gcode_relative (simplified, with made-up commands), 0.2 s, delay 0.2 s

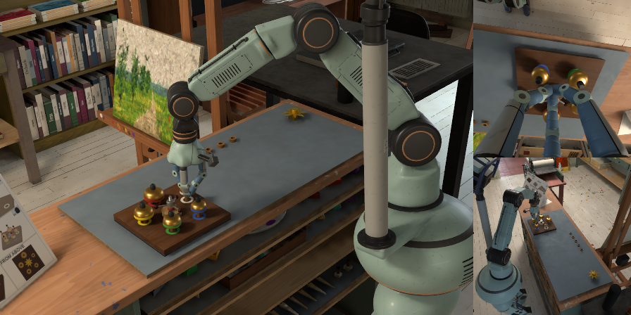R 343 429 1029, 1 0 -100, 37 93 1, 0, tips 0 -6 147, 6 4 147, -6 4 147. Base. Camera -750 1224 1877, 65 -58 -49, -67 -74 -3

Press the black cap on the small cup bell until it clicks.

G91 G1 X-0.3 Y-5.3 Z-7.9
M100 (thumb) 0.0 -2.0 0.5
M100 (index) 2.0 1.0 1.0
M100 (middle) -2.0 1.0 1.5
